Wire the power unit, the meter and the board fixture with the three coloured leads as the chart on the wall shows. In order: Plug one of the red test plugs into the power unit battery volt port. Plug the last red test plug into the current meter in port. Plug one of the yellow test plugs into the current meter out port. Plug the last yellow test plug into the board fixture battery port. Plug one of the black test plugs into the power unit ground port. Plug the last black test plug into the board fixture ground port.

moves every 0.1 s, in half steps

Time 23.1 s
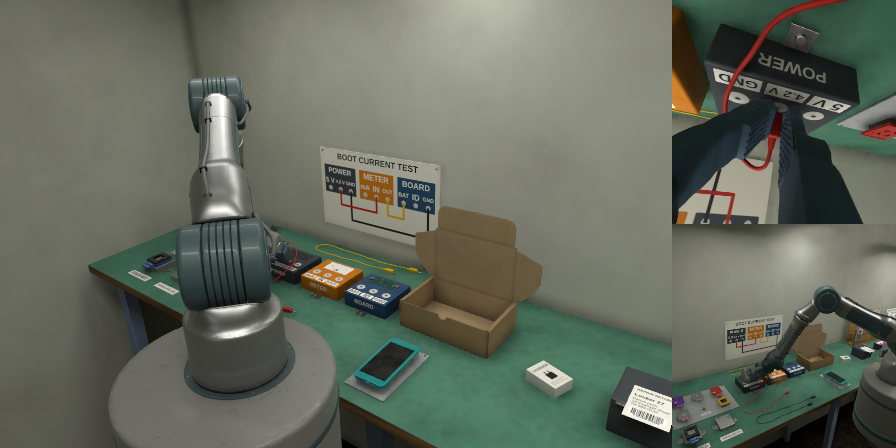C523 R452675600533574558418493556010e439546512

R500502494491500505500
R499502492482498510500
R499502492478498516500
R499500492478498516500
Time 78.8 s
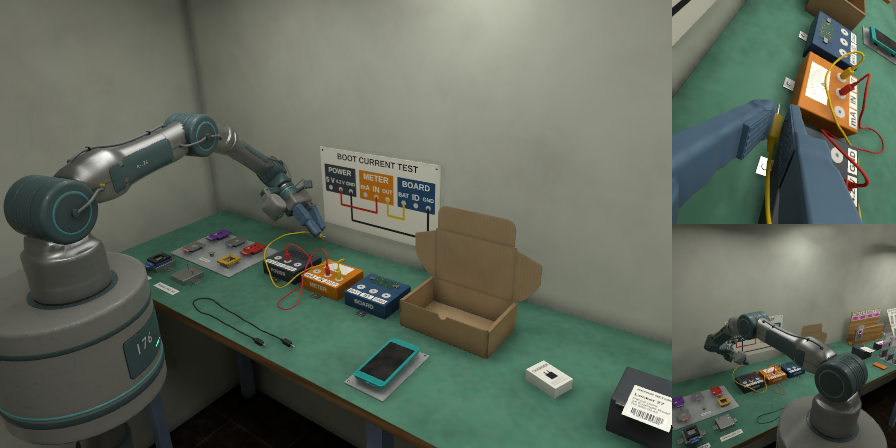C523 R477662614556562445443481420010e403571578

R462378469523518505500
R454382459532524508500
R445388452537528510500
R437400442542532511500
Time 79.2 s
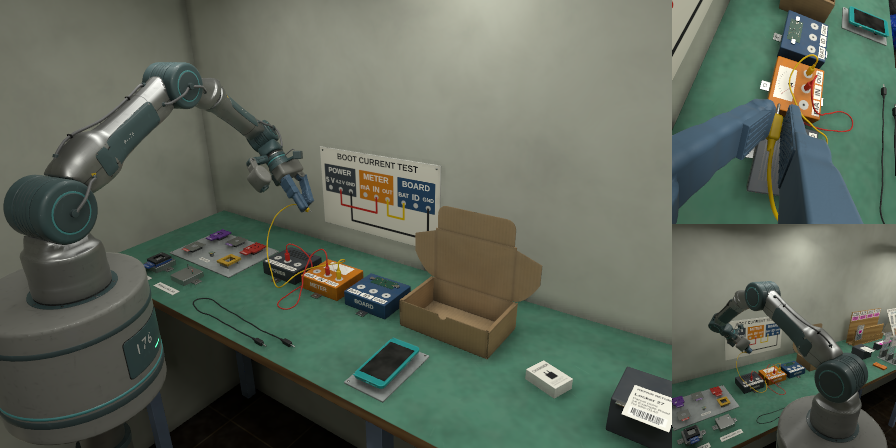C523 R469639607546575452432495427010e399539567

R432414433546534511500
R430432421547536513500
R433450411547536513500
R445474403547536513500
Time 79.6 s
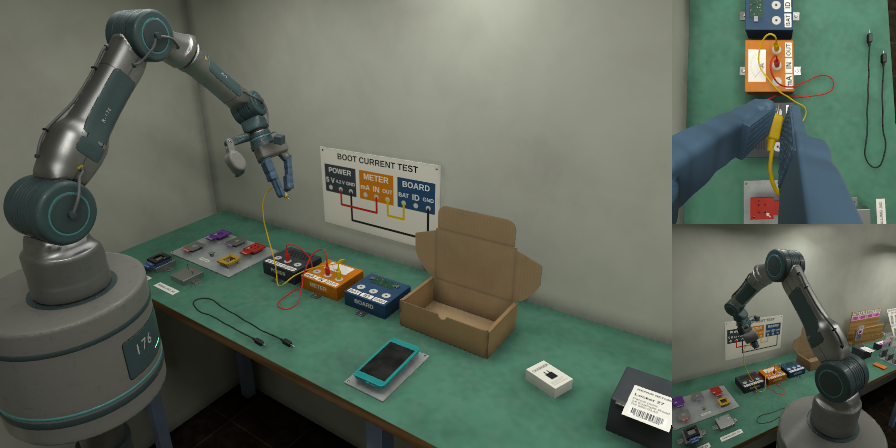C523 R455625592531590470417511445010e393511546

R457492396549536512500
R480514388551538514500
R501528387553540513500
R526536398551538514500
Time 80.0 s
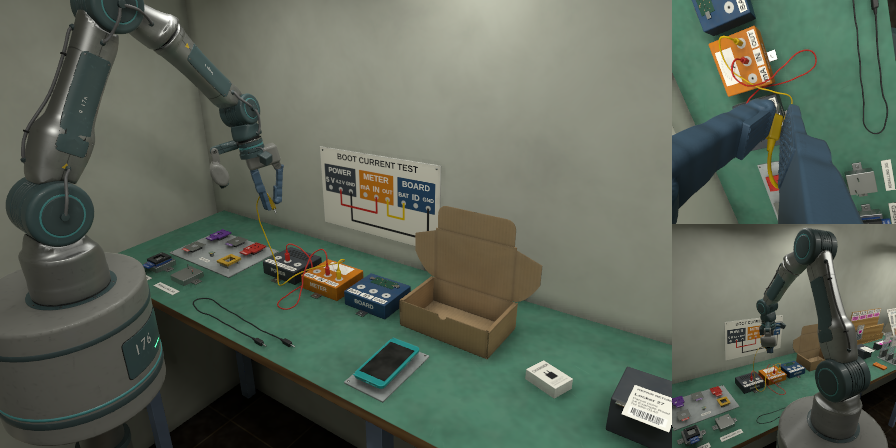C523 R450627570519598498405518475010e390497523

R542536415548534511500
R551534433541528507500
R550532449534524505500
R552528461529522505500
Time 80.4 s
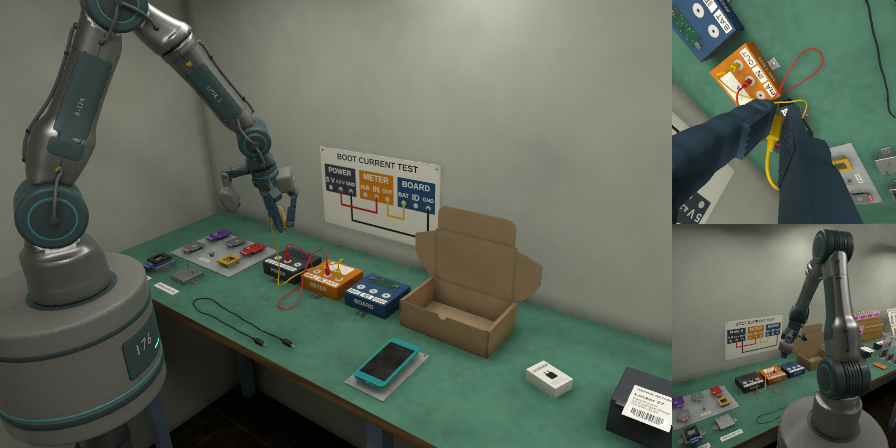C523 R460635556514596524401515500010e398498512

R556530466530522506500
R573536472534524507500
R589546477538526506500
R605554491540528505500
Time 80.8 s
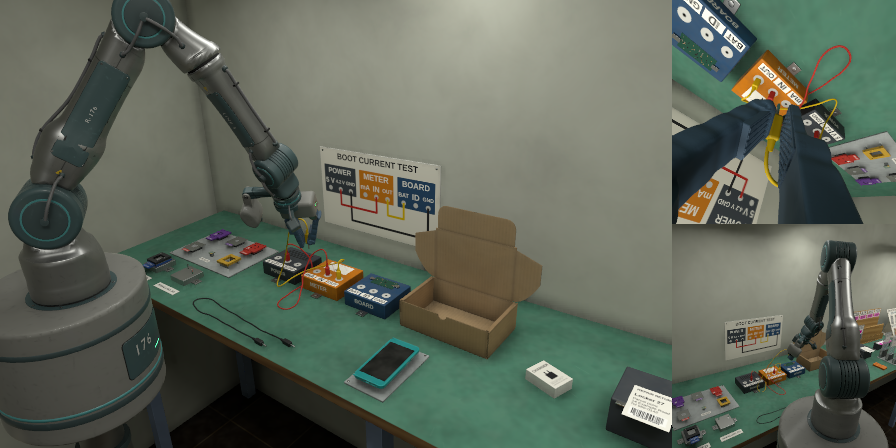C523 R474643550515589543402507520010e414506507

R609558504538526506500
R608564519531522504500
R601566528522516501500
R580568529513508500500
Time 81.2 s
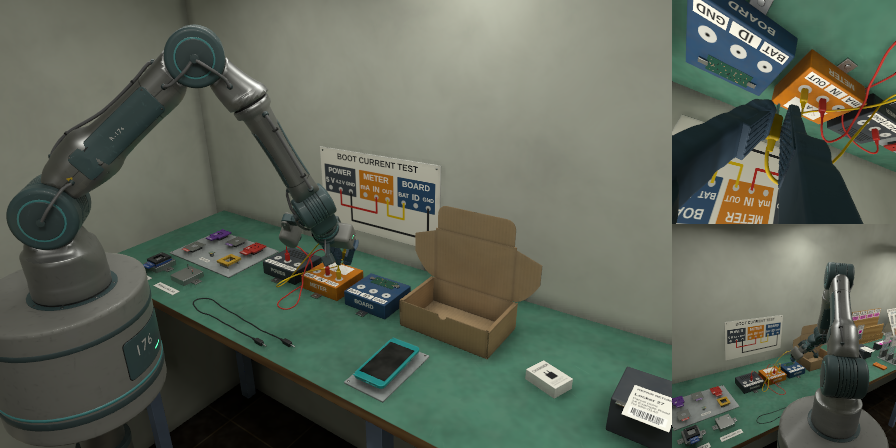C523 R496657552519579558407497535010e435524505

R555564525
R529550515
R512532509
R499514504
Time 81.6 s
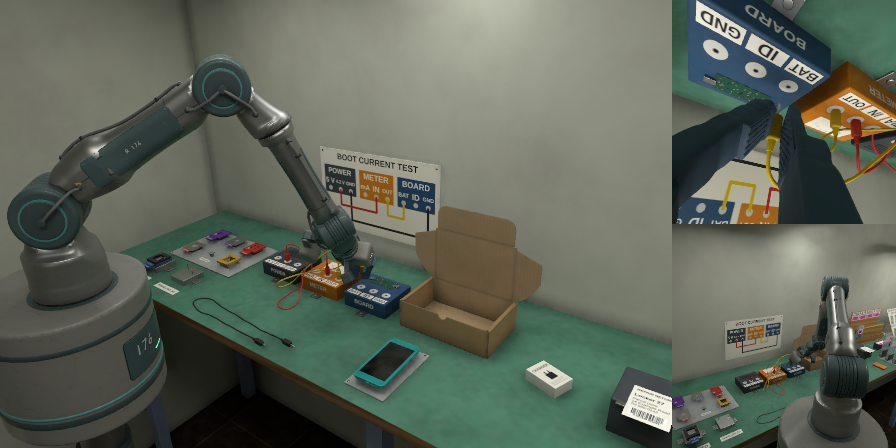C523 R505668556520578560407496536010e443536507

hold
hold
hold
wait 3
R498496501
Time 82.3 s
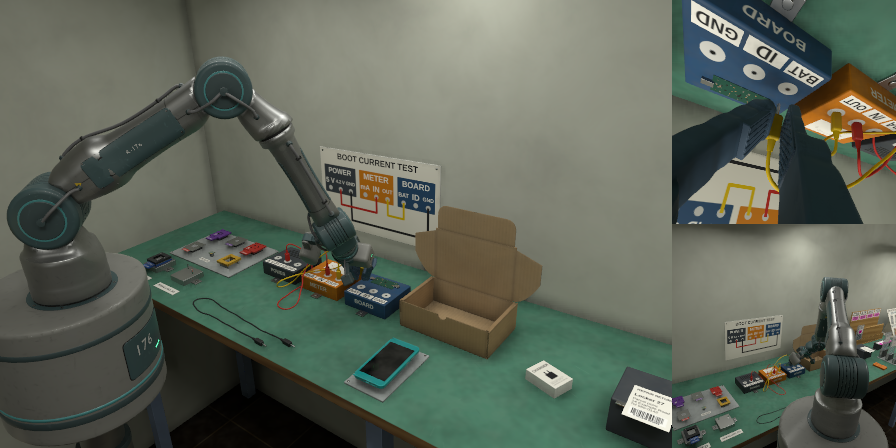C523 R505669556520578560407496536010e443537507

hold
hold
hold
R495500498
R493504498
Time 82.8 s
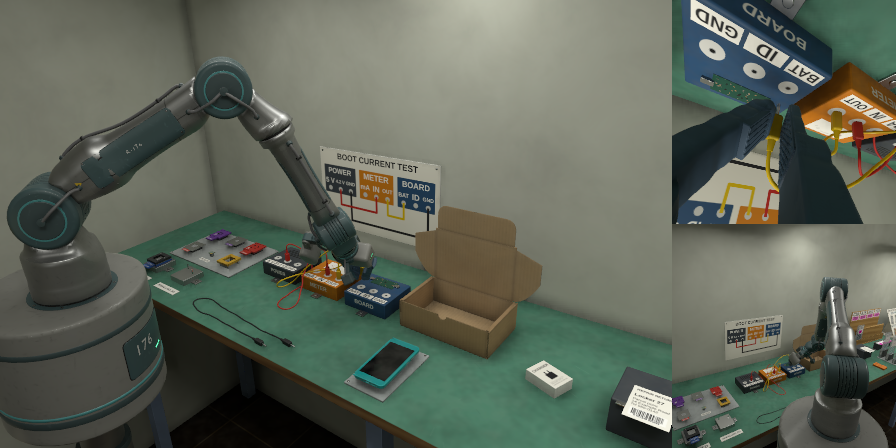C523 R505669556520578560407496536010e443537507

R492506496
R492506496
R492508496
R491508499
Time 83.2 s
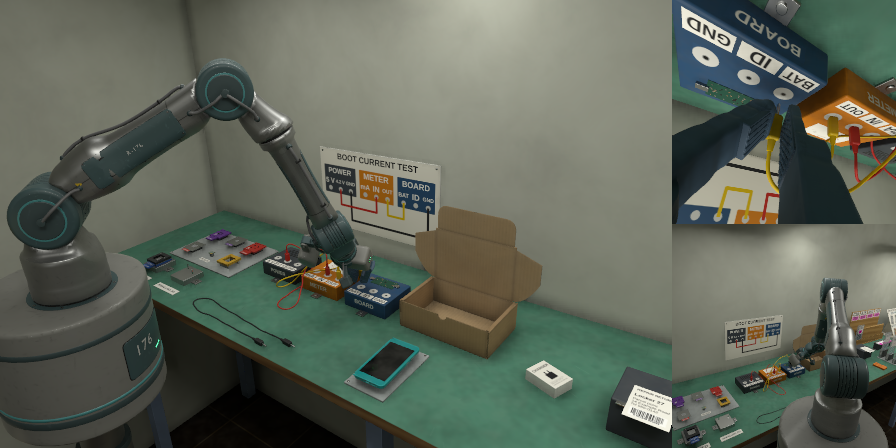C523 R504671556520578560407496536010e443538507

R494508500499502498500
R496508499
R497510499
R497510499
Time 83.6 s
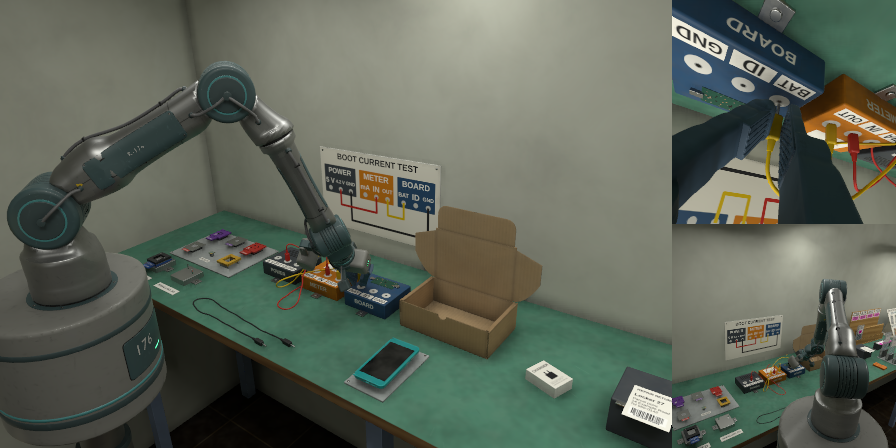C523 R503673556521578559407497537010e444539508

R497508499
R497508497
R497508497
hold
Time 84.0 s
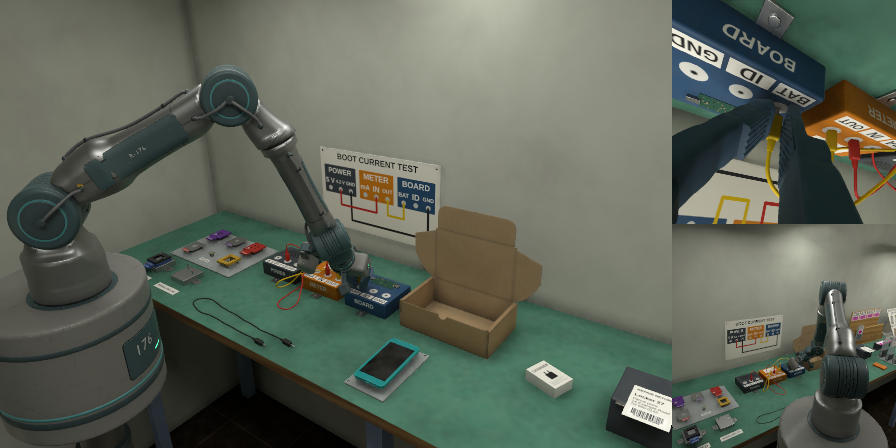C523 R503675556521577560407497537010e445541508

hold
hold
R496500495491498503500
R494500496480498509500
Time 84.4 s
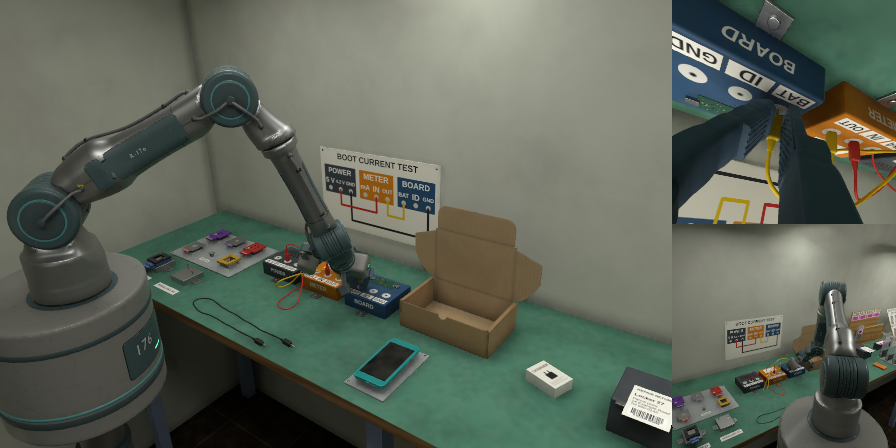C523 R503676556521578559407497537010e445541508

R494502494469500513500
R491500493463500515500
R493498492461498516500
R493498492461498516500
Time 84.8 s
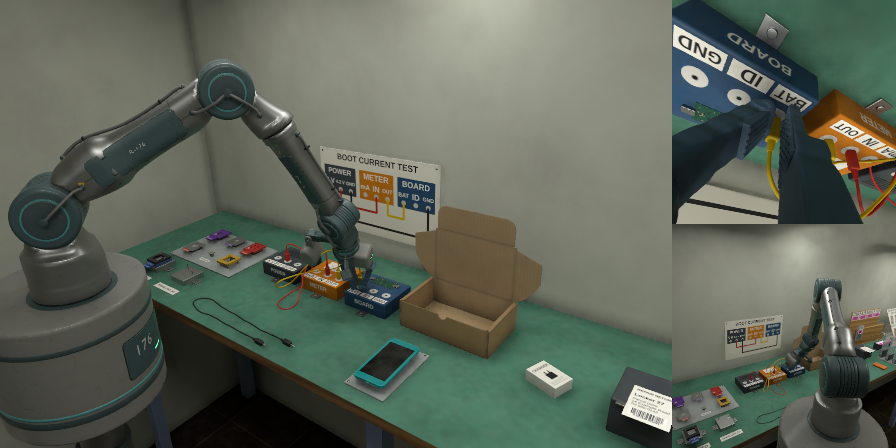C523 R503676555511592538407496536010e442539514

R494500494464500513500
R494504494469500509500
R496510495481500507500
R497518497
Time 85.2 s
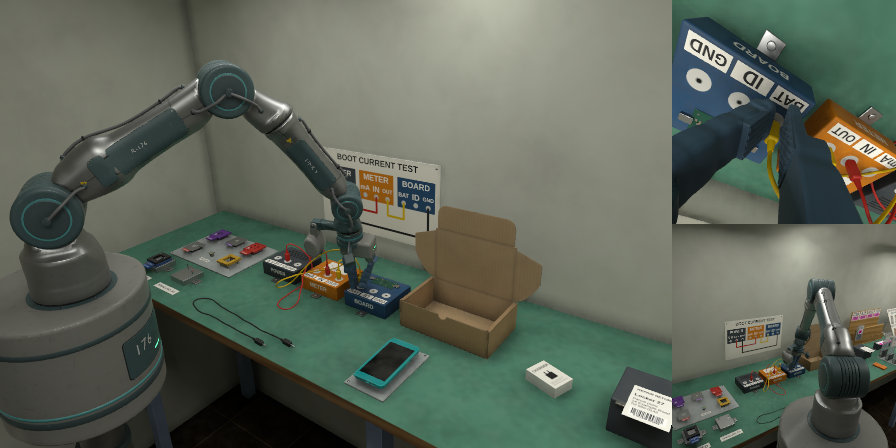C523 R502676554505598519407498537010e441540520

R497522497
R495516498
R495516498
R494516496
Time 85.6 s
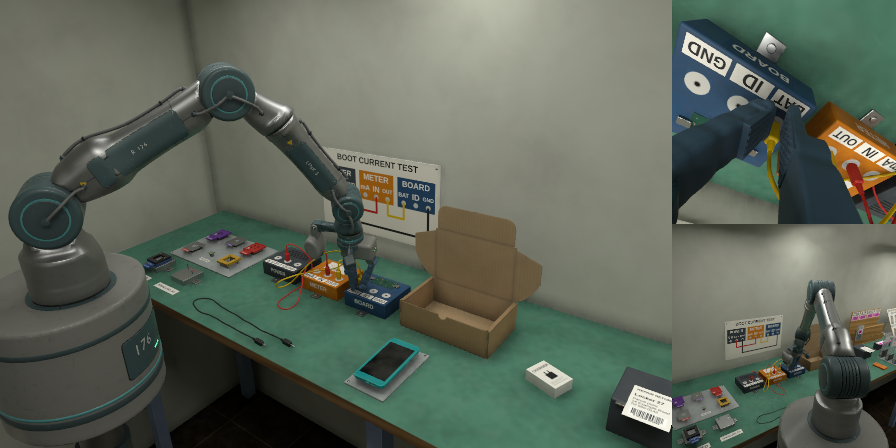C523 R502677554505598519407498537010e441541520

R494510496
R495504498
R495498498
R495496498
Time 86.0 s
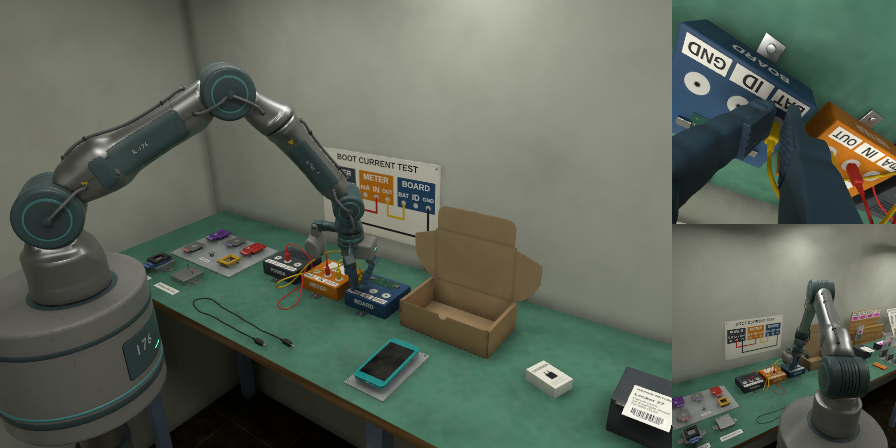C523 R502677554504598518407497537010e441541520

R496494499
hold
hold
R495494498500500500512
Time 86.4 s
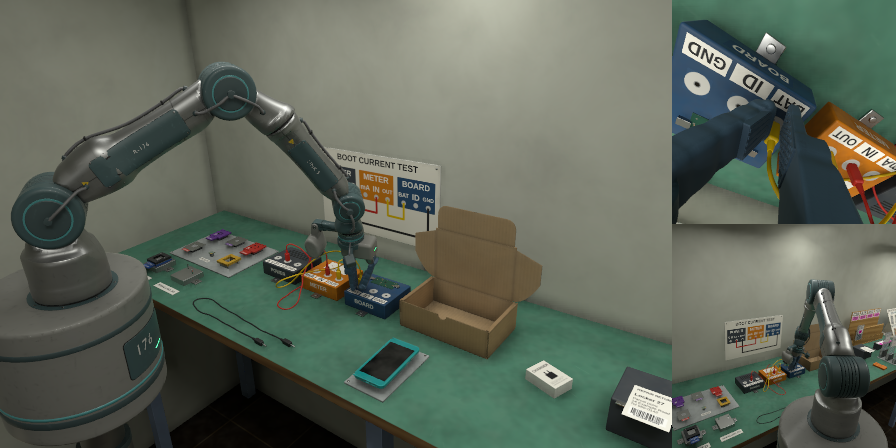C523 R502677554504598518407497537010e441540520

hold
hold
hold
R497490499
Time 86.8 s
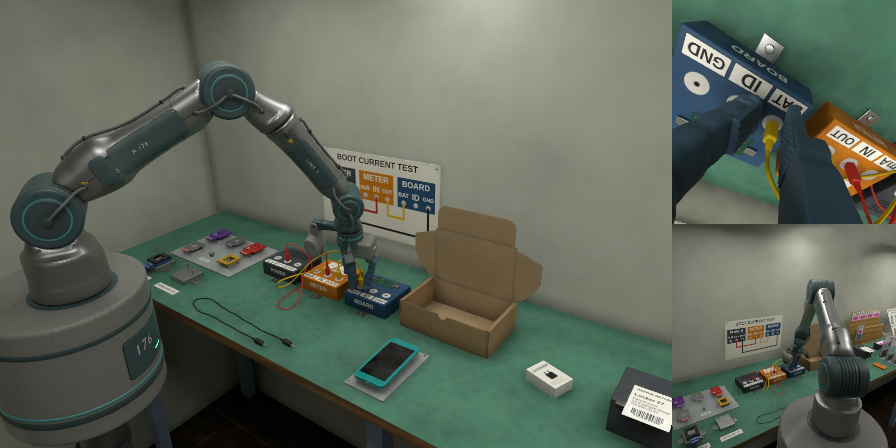C523 R502676554504598518407497537022e441540520

R496474499
R495446498497496499500
R494412496491490499500
R491398493480482497500
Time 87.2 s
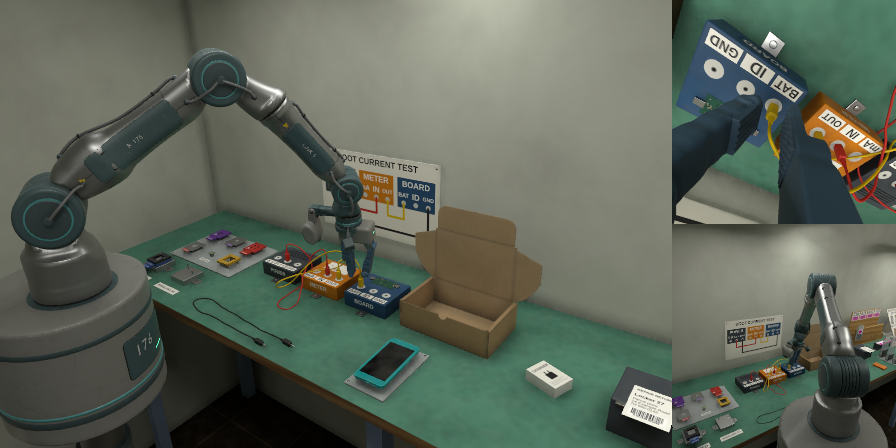C523 R501664553504599514406499533022e437533520

R483406487459470493500
R470436475445460488503
R454468461439456483500
R440500445439454483500
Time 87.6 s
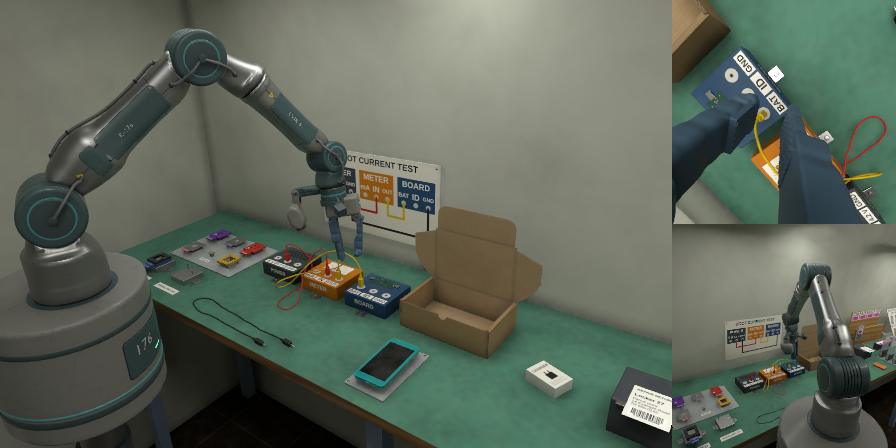C523 R495653548514597480401515503025e427524526

R428520434442450484500
R422534428444446486500
R418542423447444489500
R415546422449444493500
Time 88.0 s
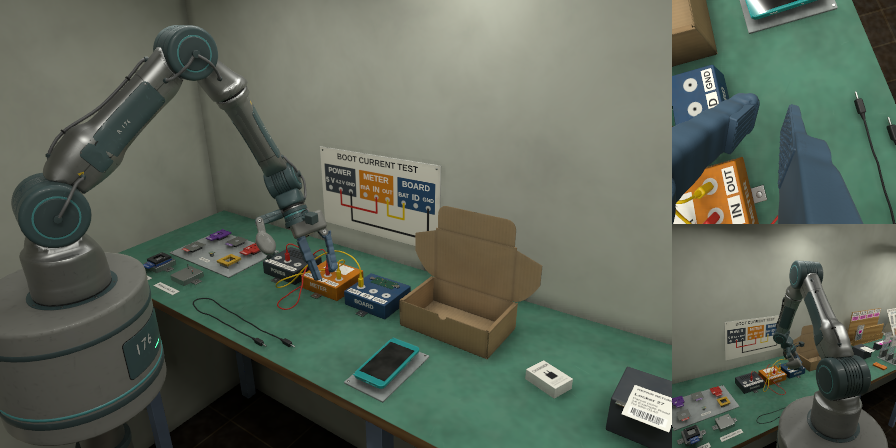C523 R479660533535582455410517460025e420523534

R417548421450442496500
R422548422451442498500
R428546421449444501500
R439546428452448502500
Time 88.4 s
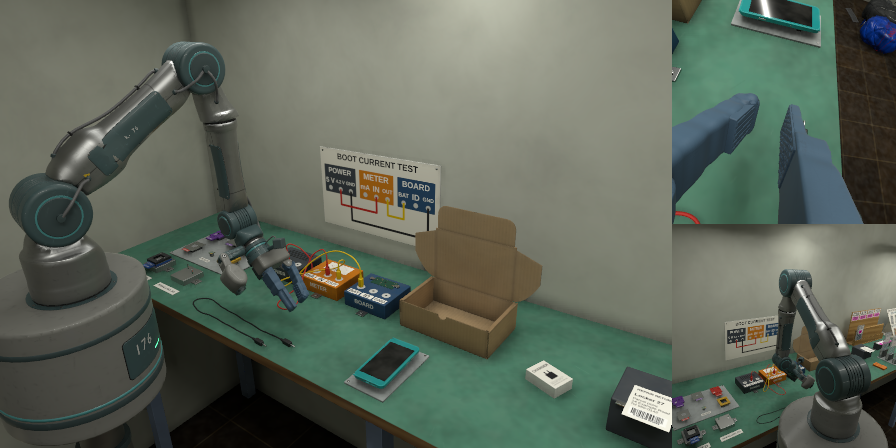C523 R464670518555565448434497425025e421531544

R455546439458456500500
R471542455470468500500
R486532471485484499500
R492520484
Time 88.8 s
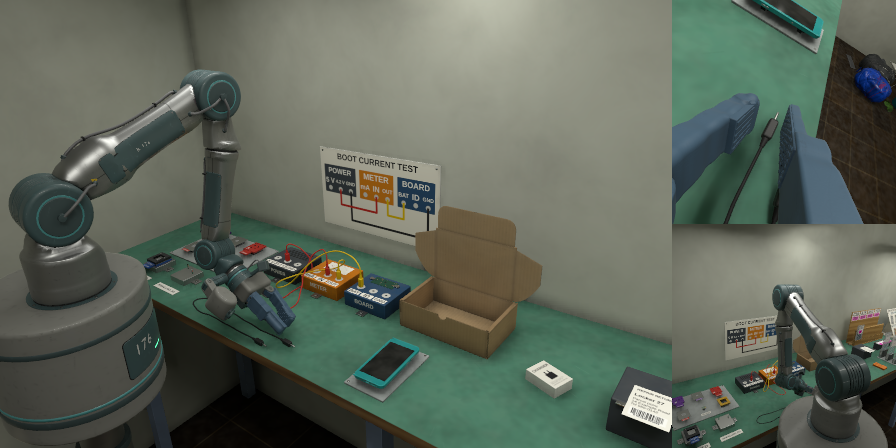C523 R459678510565556449449483416025e426547551

hold
hold
R497498499
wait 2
R499498498
hold
R499498498
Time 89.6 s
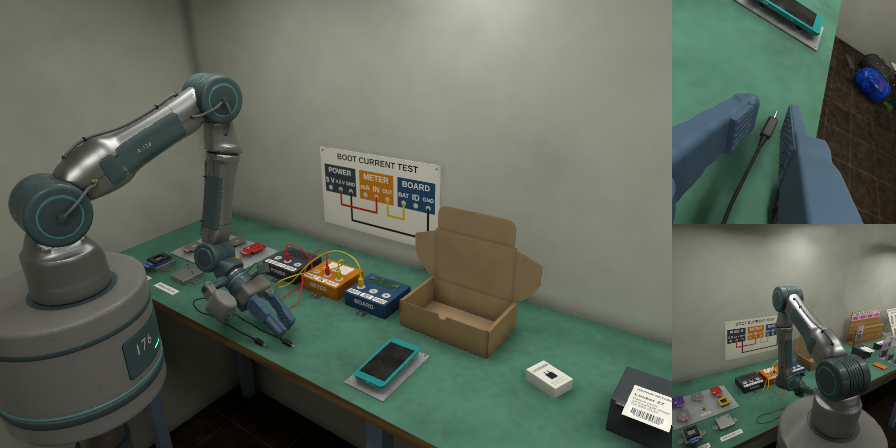C523 R459679510565556449449483416025e426549552

hold
hold
R500502494
R501508491
R503514490
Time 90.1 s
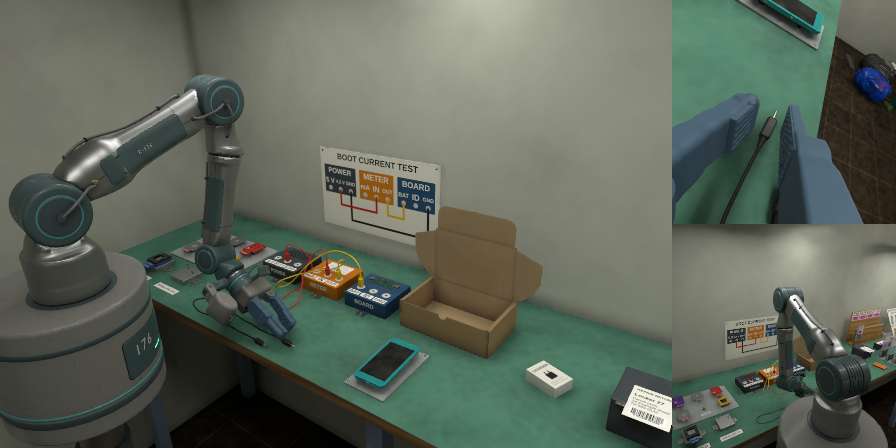C523 R460680509565556449449483416025e427550551

R503518490500498500500
R503520490
R501520491
R500514494500500500500
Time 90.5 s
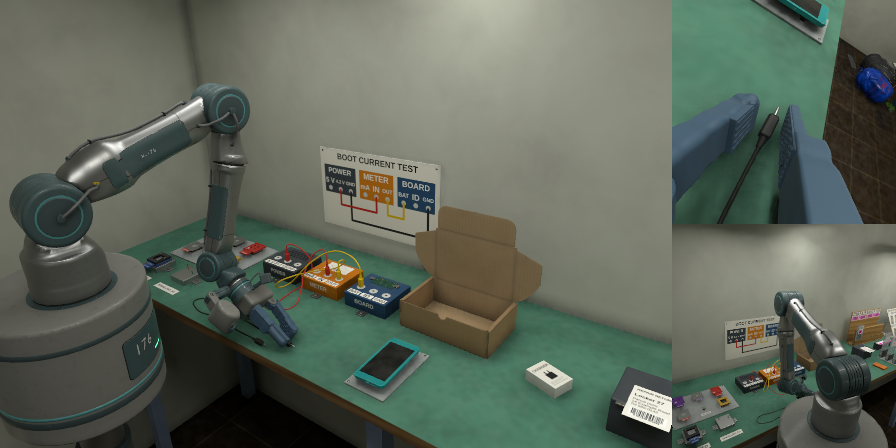C523 R461684507566556450450483415025e430554551

R499508496
R499508496499500503475
hold
hold
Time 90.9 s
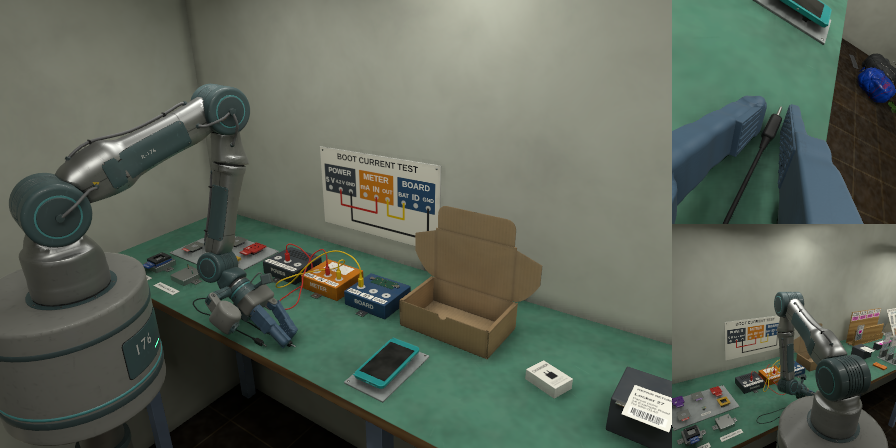C523 R461685508566556450450484415019e430555551

hold
hold
hold
R494498494
R492486496
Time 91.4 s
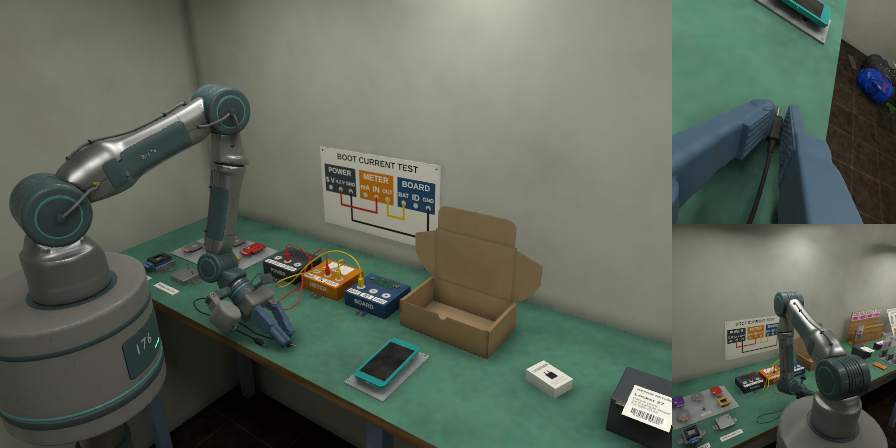C523 R461685508566556450450482415010e430555551

R492470503
R493456509
R493456511
R494464508
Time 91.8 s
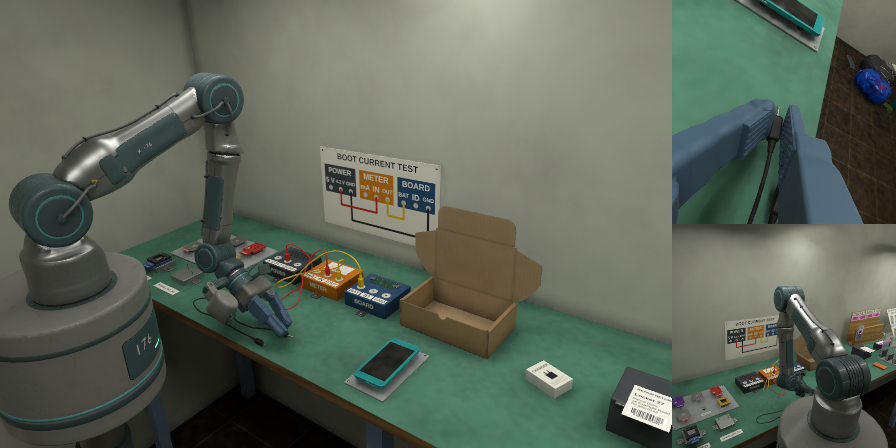C523 R460678509565557450450482415010e427548550

R495476504
hold
R497494499
hold
hold
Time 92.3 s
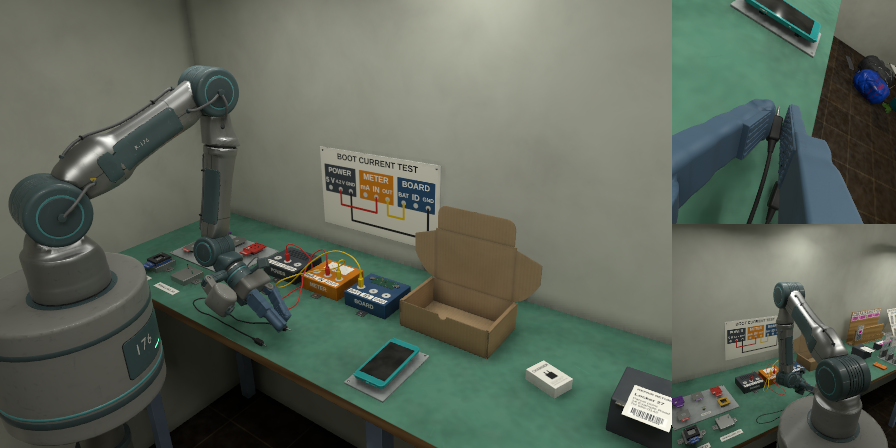C523 R459675510565556449450482415010e425544550

hold
R498482501
R498462505503500501500
R493436522508504504500
R487420543518512509500
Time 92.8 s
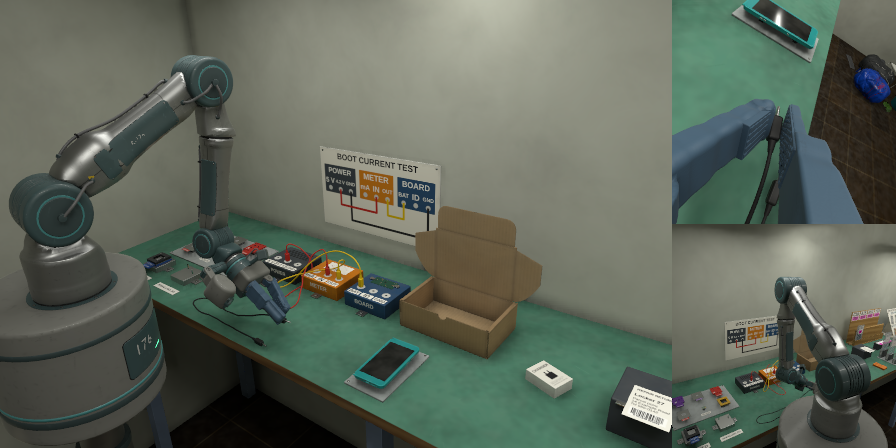C523 R459669512564558450450483415010e421536548

R481420568531520517500
R479432584543528525500
R477448593551532531500
R476460595556532531500
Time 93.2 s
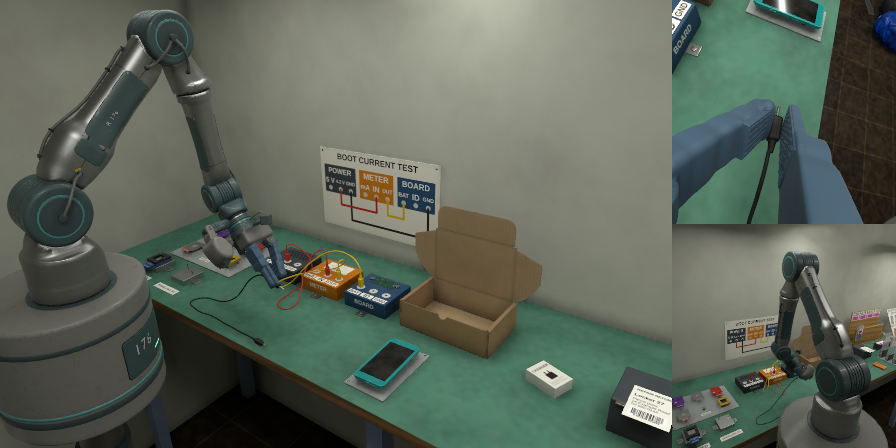C523 R455655527546578458436496423010e406513537

R479470590555530529500
R482478583550528527500
R488486574545526526500
R490490567542524523500
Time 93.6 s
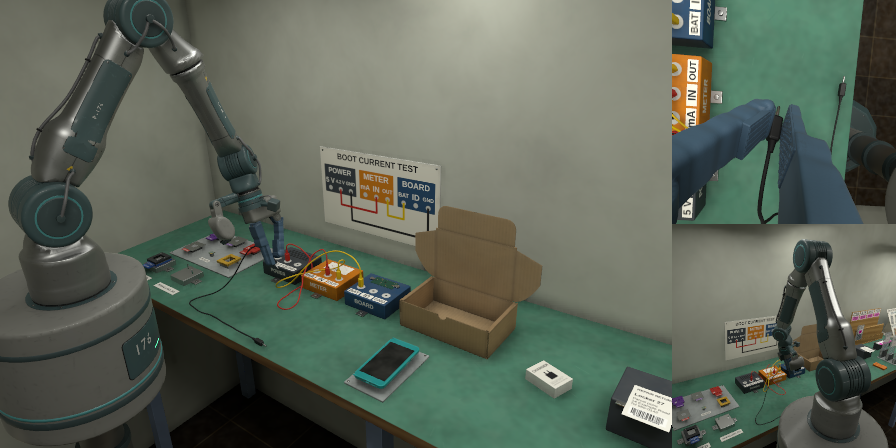C523 R452650544523595481422506438010e402505527

R493494564539522520500
R494496561536522519500
R498500560536520519500
R500504559536520519500
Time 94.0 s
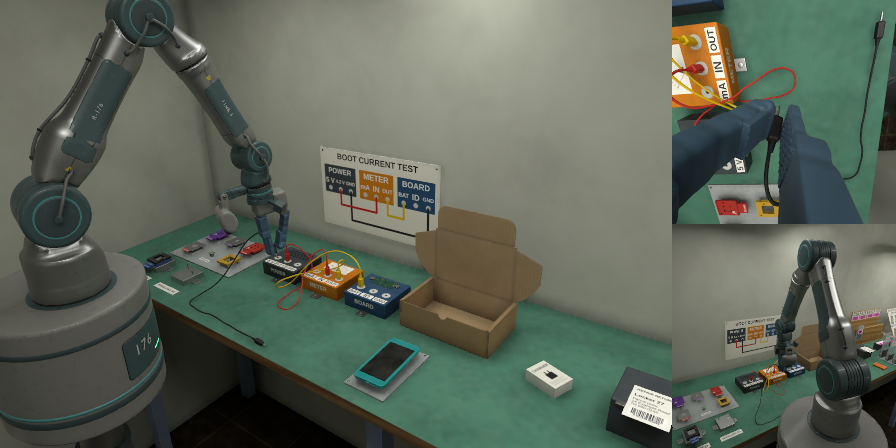C523 R451650557508600503412509453010e404505525

R504508560537520521500
R507510563537522521500
R514516571539522520500
R519522578541524521500
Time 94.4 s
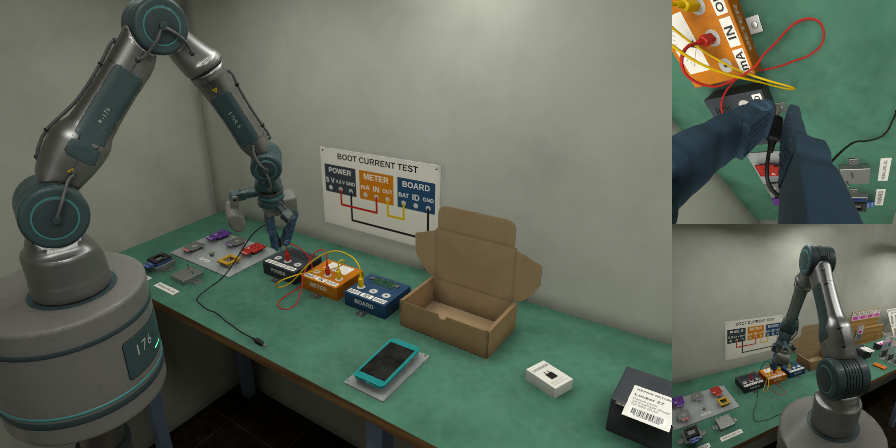C523 R452652570497596527405506469010e411510525

R529536587542524523500
R534548590541524521500
R533558575531518515500
R525556553517510507500
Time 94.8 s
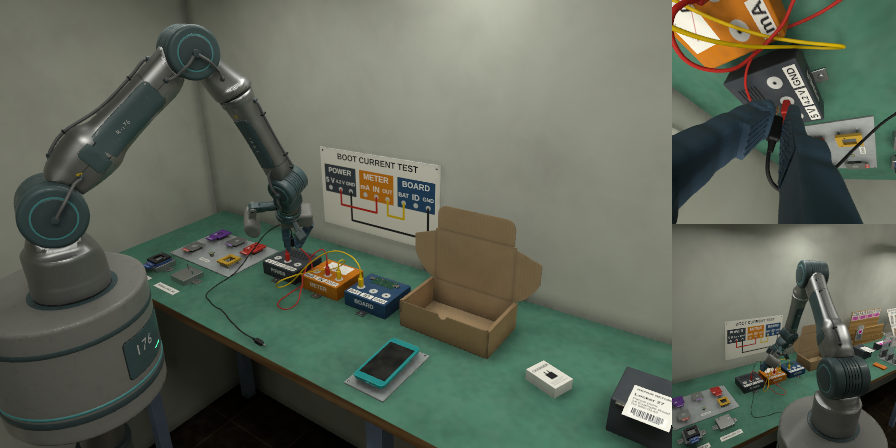C523 R459662588490586551401498484010e424524530

R512544530509504501500
R504532511504502501500
R500516500
hold
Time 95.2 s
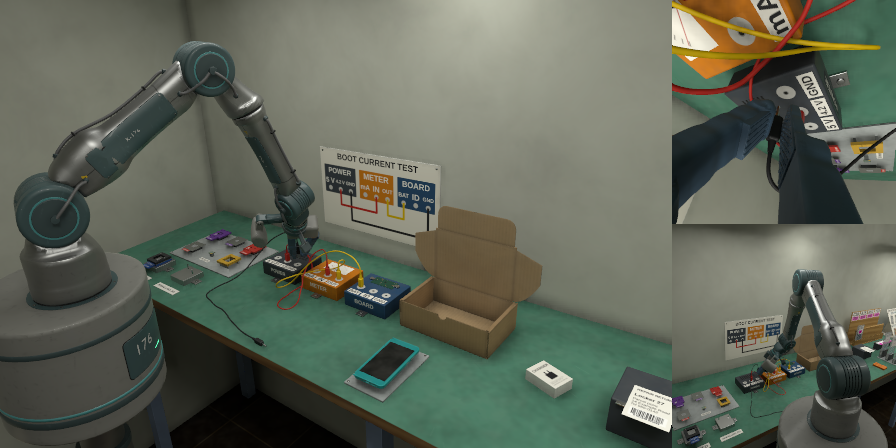C523 R461669592490584554401497486010e429531533

hold
hold
hold
hold
R495502498
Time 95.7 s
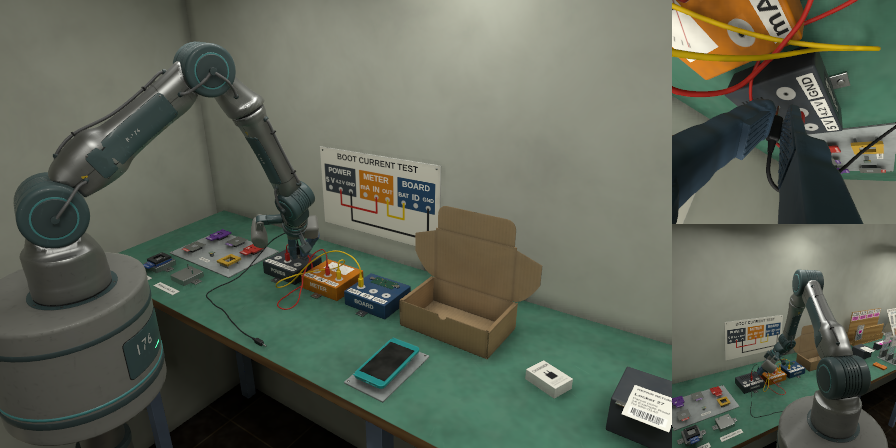C523 R461669592490584554401497486010e429531533

R493506498
R493508498
R492508496
R494508496
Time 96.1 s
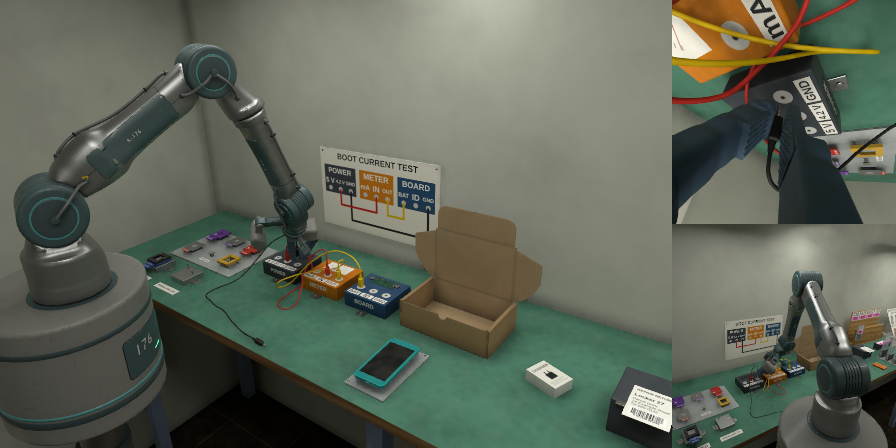C523 R460671591490584554401497486010e429532534

R495508498
R497508499
R497508499499500498500
R497508499
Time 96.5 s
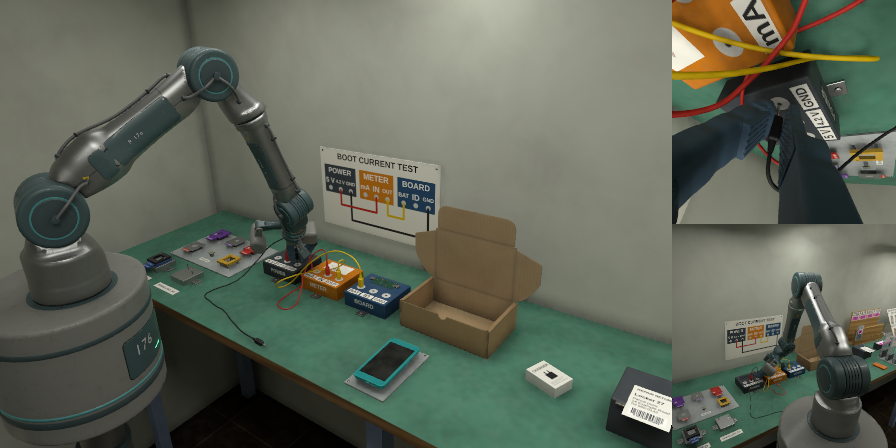C523 R460673591490584554401497486010e430534534

R497508497
R497510497
R499508496
R497506497
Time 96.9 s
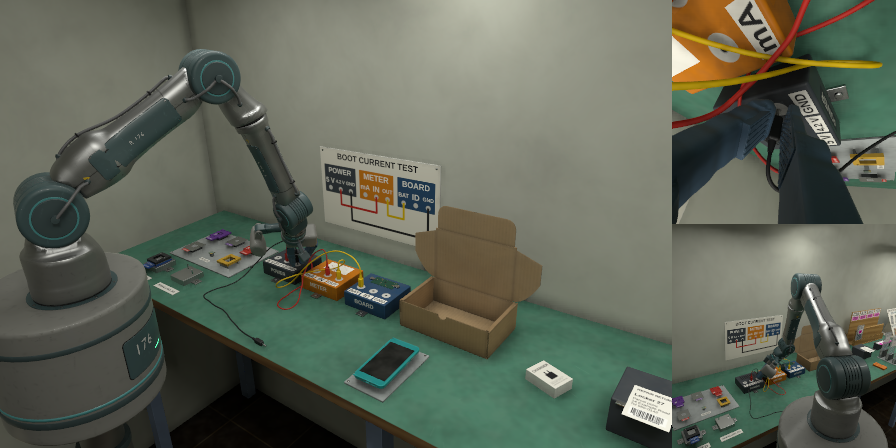C523 R460675591490584554401498486010e431535535

hold
hold
hold
R497502497491500499500
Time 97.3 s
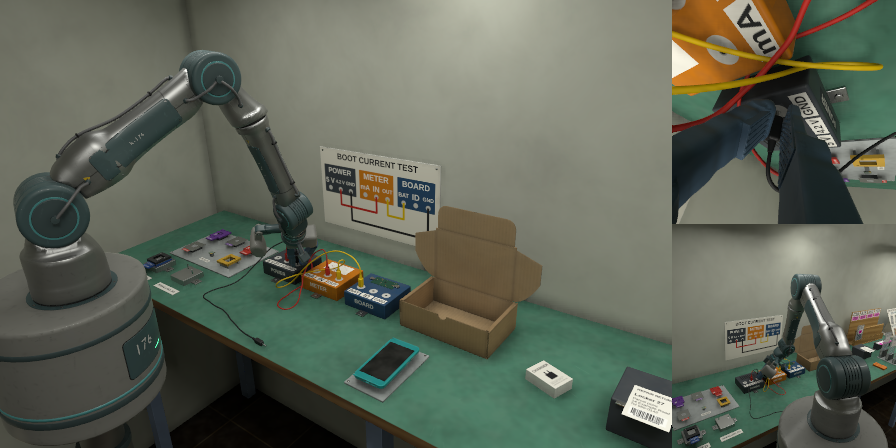C523 R460676591490584554401498486010e431535535

R498502494480500498500
R497502491469498496500
R496500489465498496500
R496500489462500494500
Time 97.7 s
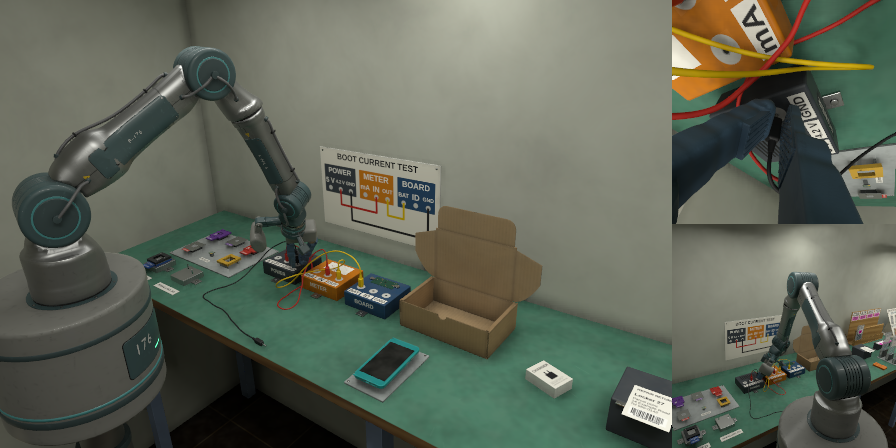C523 R460676591491592538401497485010e427533539

R497498491462500494500
R497502492466500493500
R497506492471500495500
R498512494482500498500
